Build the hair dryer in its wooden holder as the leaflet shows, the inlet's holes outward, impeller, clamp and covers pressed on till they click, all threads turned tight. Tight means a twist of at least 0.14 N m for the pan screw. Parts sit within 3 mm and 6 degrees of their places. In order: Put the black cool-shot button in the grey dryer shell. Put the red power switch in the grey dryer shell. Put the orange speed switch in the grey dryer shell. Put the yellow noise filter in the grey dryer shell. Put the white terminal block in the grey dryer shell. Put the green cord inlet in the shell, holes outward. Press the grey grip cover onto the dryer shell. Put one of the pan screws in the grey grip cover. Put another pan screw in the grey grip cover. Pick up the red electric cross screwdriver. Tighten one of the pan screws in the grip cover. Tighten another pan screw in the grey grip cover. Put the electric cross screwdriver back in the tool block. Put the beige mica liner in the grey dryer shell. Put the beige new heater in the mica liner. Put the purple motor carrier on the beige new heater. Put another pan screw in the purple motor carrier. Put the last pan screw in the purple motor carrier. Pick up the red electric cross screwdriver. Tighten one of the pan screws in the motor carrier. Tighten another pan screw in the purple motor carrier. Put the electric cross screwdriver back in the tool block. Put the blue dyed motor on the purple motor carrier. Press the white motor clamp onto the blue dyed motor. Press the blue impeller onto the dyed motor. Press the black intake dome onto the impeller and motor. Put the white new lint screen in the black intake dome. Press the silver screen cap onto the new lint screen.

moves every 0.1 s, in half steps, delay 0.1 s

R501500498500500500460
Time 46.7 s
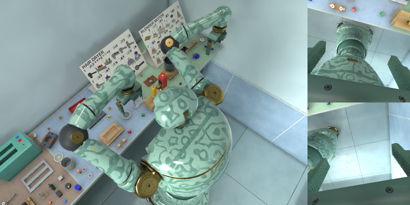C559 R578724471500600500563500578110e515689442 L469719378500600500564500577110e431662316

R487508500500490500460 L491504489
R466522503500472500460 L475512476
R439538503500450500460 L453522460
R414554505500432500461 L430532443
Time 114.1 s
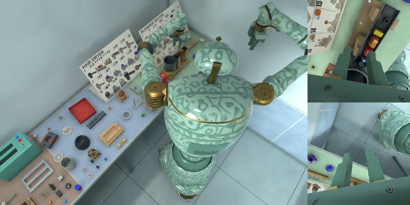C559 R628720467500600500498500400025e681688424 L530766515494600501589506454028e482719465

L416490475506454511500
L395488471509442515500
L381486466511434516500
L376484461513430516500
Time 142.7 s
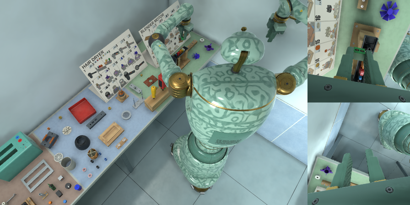C559 R656720481500600500498500400025e710688438 L544762531500600500575500434019e498713474

L500526500
L500516500
L500504500502500500500
hold
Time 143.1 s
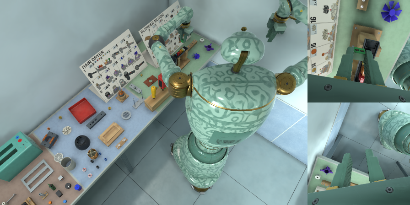C559 R656720481500600500498500400025e710688438 L544767531500600500575500434019e498717474

hold
L514502485
L527508473
L528522475
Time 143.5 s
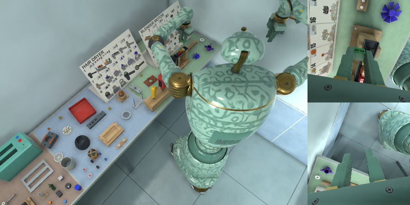C559 R655720481500600500498500400025e710688438 L545767530500600500575500434019e498717474

L519534484
L509534492
L502528498
L498524498
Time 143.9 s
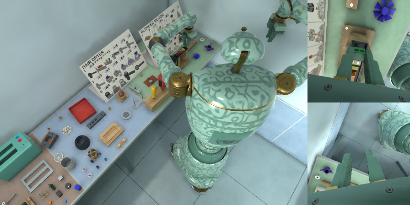C559 R656720481500600500498500400025e710688438 L549773526500600500575500434019e498720474

L500518498
L500510498
hold
hold
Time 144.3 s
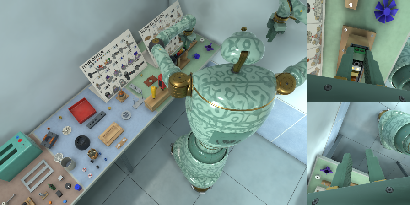C559 R656720481500600500498500400025e710688438 L549778526500600500575500434019e498722474

hold
L500498500498500500522
hold
hold
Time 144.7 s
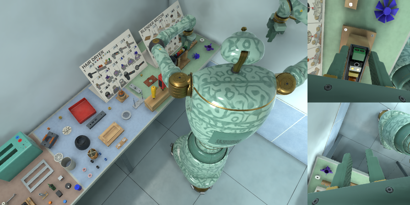C559 R656720481500600500498500400025e710688438 L549778526500600499575499434041e498722474

hold
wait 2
L500486498
L500462498
L490440490
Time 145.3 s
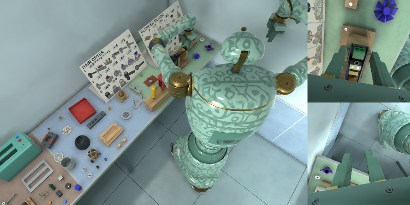C559 R656720481500600500498500400025e710688438 L549776526500600499575500434041e498722474

L471428475
L450442458
L433468443500500500500
L420490429
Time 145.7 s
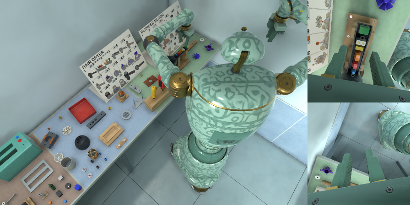C559 R656720481500600500498500400025e710688438 L542763520500600500575500434041e491714471

L410500421
L403504416
L401506415
L399508413
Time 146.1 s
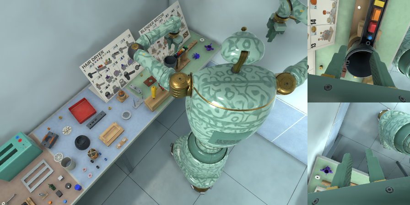C559 R656720481500600500498500400025e710689438 L522763503500600501575501434041e470714457

L399508413
L401508413
L401508413
L399506413
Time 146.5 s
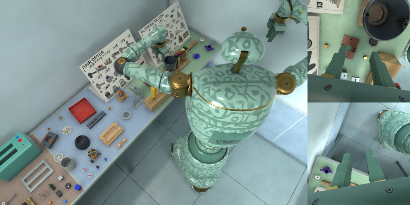C559 R655720481500600500498500400025e710689438 L501765485500600501575501434041e454715434

L399506413
L399508413498500500500
L401508413
L399506413
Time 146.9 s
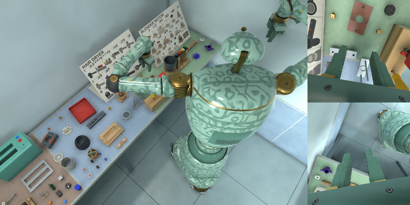C559 R655720481500600500498500400025e710689438 L479766467500600501575500434041e447714405

L401506413e516494377
L401506413e524502388
L401508415e529506403
L399508415500500500500e531510417
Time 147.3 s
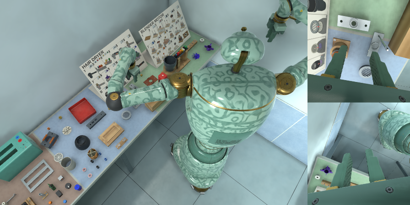C559 R656720481500600500498500400025e710689438 L457767449500600500575500434041e450712379

L399506415e532514429
L401506415e530516442
L401508415498498500500e525518457
L401508416e519518470
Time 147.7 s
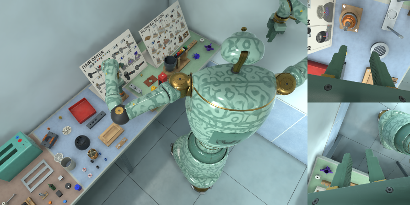C559 R656720481500600500498500400025e710689438 L436769431500600500575500434041e457715363

L399506417e516520477
L399506417500500502500e512522486
L401508415e505520495
L406522420e496524509
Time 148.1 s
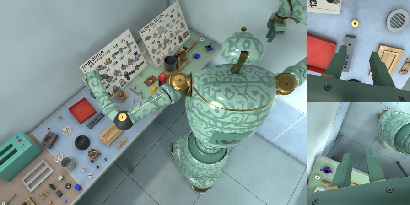C559 R656720481500600500498500400025e710689438 L414770413501600501575500434041e461720357

L416544430e493536518
L436566449
L460584469
L479584486
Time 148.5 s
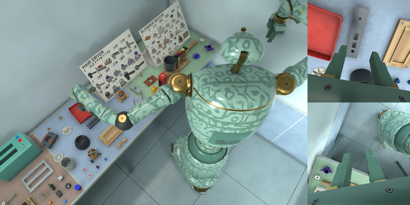C559 R655720481500600500498500400025e710689438 L398782399501600500575499434041e460727360

L491574496
L498550500e502530510
L500522502e503516504
L500504500500500500500e500504502
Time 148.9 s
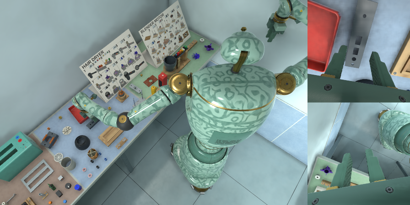C559 R655720481500600500498500400025e710689438 L396795398500600500575500434041e460734363

L500498500
hold
L501508504
L506524509
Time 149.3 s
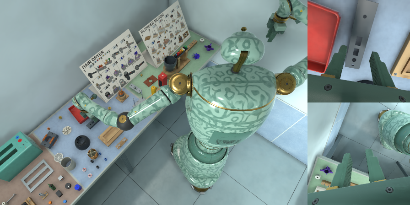C559 R655720481500600500498500400025e710689438 L396795398500600500575500434041e460735363

L507534515
L506534513
L506532509
L503530504
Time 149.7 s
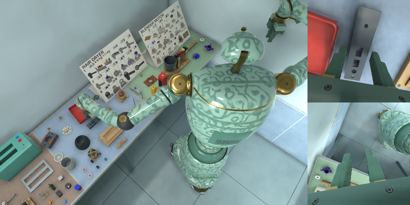C559 R655720481500600500498500400025e710689438 L398803401500600500575500434041e460737365

L500522500
hold
hold
hold
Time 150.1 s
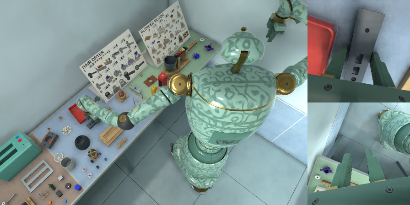C559 R655720481500600500498500400025e710689438 L398806401500600500575500434041e460739366

L500500500500500500482
L500500500
hold
hold
L500490500
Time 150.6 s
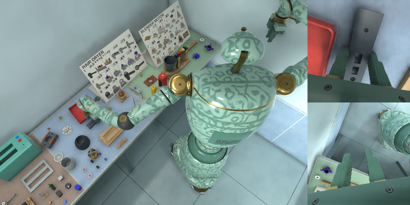C559 R655720481500600500498500400025e710689438 L398806401500600500575500434033e460739366

L500472500
L500444500e502480487
L500416498e499466484
L504394501500500500500e497456482
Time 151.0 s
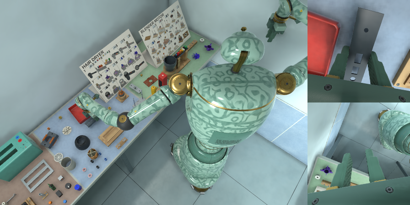C559 R655720481500600500498500400025e710688438 L398798401500600500575500434033e460736364

L512382510e497448482
Re500500500 L529390527e497446484
L554412549
L575442567
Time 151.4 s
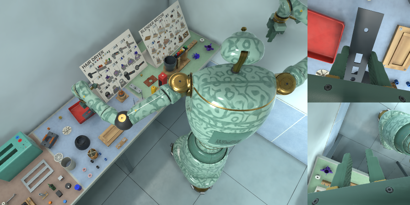C559 R655720481500600500498500400025e710689438 L402775405499600500575501434033e459726360

L588468579
L592484583e495478505
L595488584e489484516
L595488584e483482528
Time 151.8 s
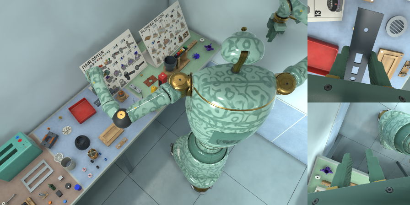C559 R656720481500600500498500400025e710689438 L421768422499600500575500434033e459718359

L595490586500500500500e477482541
L595490586e475482549
L593490587e472484560
L593490585e472488568
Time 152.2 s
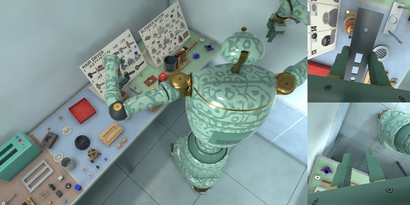C559 R656720481500600500498500400025e710689438 L441766440499600500575501434033e455714367

L595488584e472490580
L595488584e475496594
L595490584
L593490587
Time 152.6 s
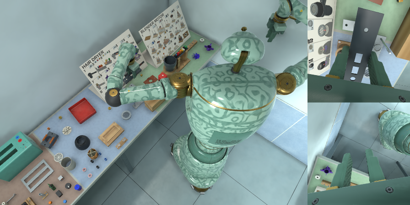C559 R655720481500600500498500400025e710688438 L462764458499600500575500434033e449712384

L593490585
L593490585
L593488585
L592488583
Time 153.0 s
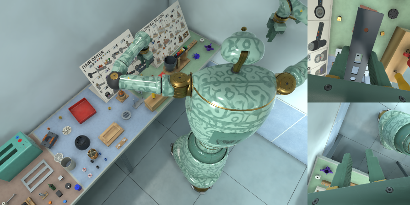C559 R655720481500600500498500400025e710688438 L482762477500600500575500434033e447713409

L592488583
L592488583
L593488585e557492612
L592490583
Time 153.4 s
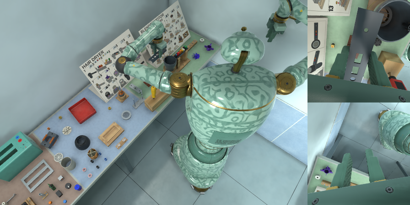C559 R655720481500600500498500400025e710688438 L502760494500600499575499434033e455715436

L592488583502500502500
L588494579
L581500575
L566512561
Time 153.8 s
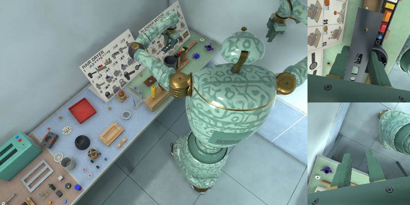C559 R656720481500600500498500400025e710688438 L522758512499600499575500434033e471713457

L547524544
L528536529
L513542518
L503534508
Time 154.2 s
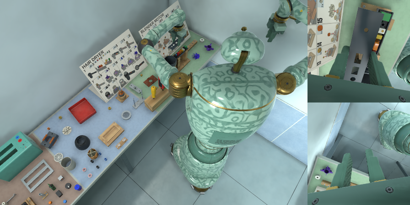C559 R656720481500600500498500400025e710688438 L532764521500600500575500434033e483716467

L500516502
hold
L500500498
hold
L506500491
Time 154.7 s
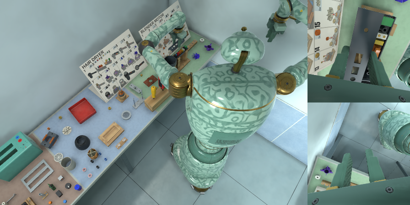C559 R656720481500600500498500400025e710688438 L532768521500600500575500434033e484719467

L519502480
L527504473
L531508472
L524516477
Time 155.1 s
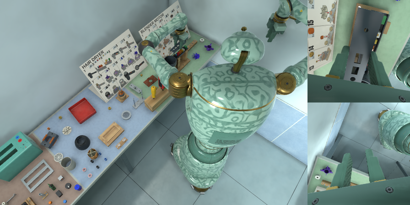C559 R656720481500600500498500400025e710688438 L536769518500600500575501434033e484719467

L512528488
L503530495
L502522498500502500500
L500518498
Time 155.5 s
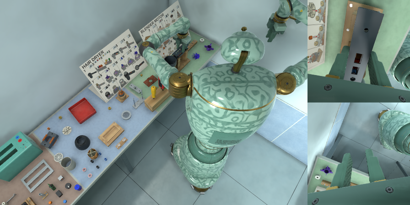C559 R656720481500600500498500400025e710689438 L539774515500600500575500434033e484721467

L500516500
L500512500
hold
hold
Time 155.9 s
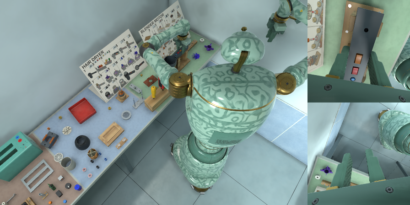C559 R656720481500600500498500400025e710688438 L539777515500600500575500433033e484723467

hold
L498512498
L498518498
L498524498
L498530498
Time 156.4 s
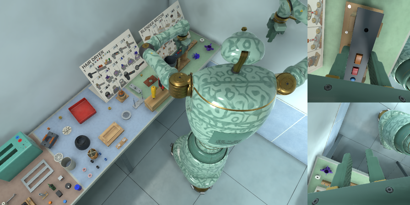C559 R656720481500600500498500400025e710688438 L540777515501600501575500434033e484724467

hold
hold
L498516498
L498504498
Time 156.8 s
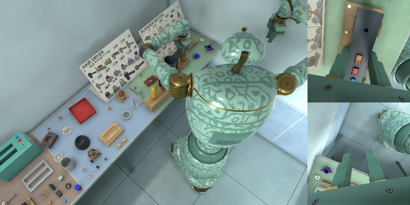C559 R656720481500600500498500400025e710689438 L539777515501600501575500433033e484724467

L498502498
hold
hold
hold
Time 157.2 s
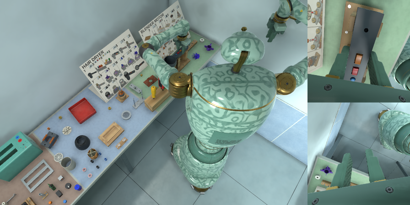C559 R656720481500600500498500400025e710689438 L539777515501600501575500433033e484724467

R496522503500498500497 L498500500498500502513
R493546507500494500500
R488574514500490500500
R485594519500488500500 L500496498
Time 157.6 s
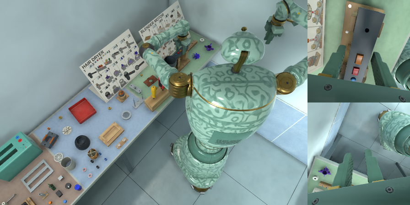C559 R655727482500600500501500400022e710691439 L539777515500600500575500433046e484724467

R487594517500488500500 L500478498
R488582514502490500500 L499458496
R490566510502492502500 L494448487
R491554508500494502500 L485450476
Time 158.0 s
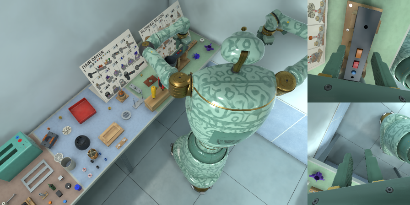C559 R652746486500600500510500400022e710699443 L539771514500600500575500433046e484721467

R493548507500494500500 L478458467
R494548509502494500500 L473464462
R493548507502494500500 L472470456
R495546505500496500500 L471472452
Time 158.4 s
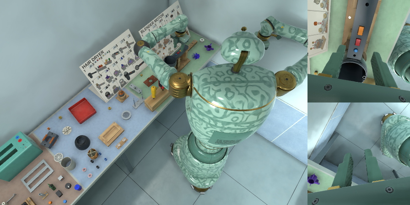C559 R650757488500600500514500401022e709704445 L534763507500600501575501433046e478715463

R495544505500496500500 L466470445
R497538505 L458466439
R498522500 L450462428
L447458420
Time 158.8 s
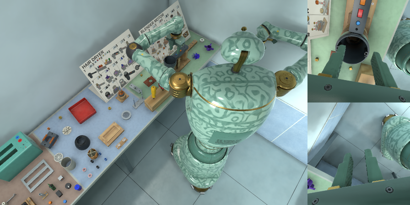C559 R649766489500600500516500401022e709708447 L526756495500600501575501433046e468710455

R500500498 L454464429
L468474449498500498500
L483488475
hold
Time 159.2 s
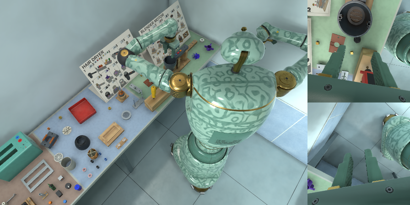C559 R649767489500600500516500401022e709709447 L517749482500600501575500433046e459707442

L500500498
hold
hold
B500501506
B501503518
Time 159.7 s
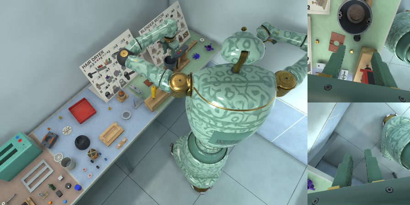C559 R649767489500600500516500401022e709709447 L517749482500600500575500433046e458707441

B502505531
B503507542
B503509552
B504510561
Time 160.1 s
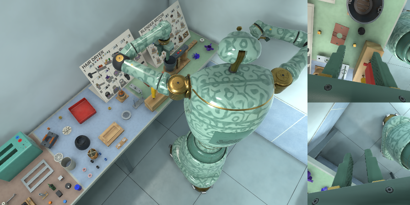C559 R638767495500600500525500403022e701709458 L507749477500600500580500440046e452707431

B504511568
B504513573
B504513576
B504513577
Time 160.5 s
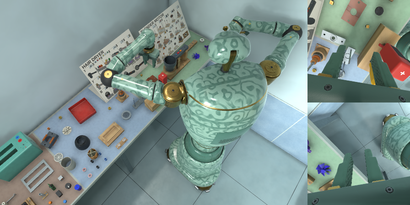C559 R610767505500600500543500410022e678709481 L485749461500600500590500457046e440707405

B504513576
B504512572
B504511566
B504510558
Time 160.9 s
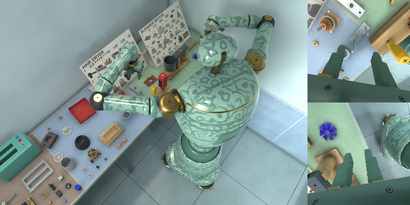C559 R576767508500600500563500422022e648709501 L464749438500600500598500478046e433707373

B503509549
B502506538
B502504526
B501502513
